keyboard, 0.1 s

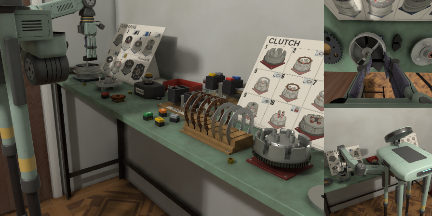R -353 222 1525, 0 100 0, 60 0 -80, 31. Base. Camera 356, 0 31 95, 100 -1 0

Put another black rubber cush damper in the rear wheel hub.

> f5 x30
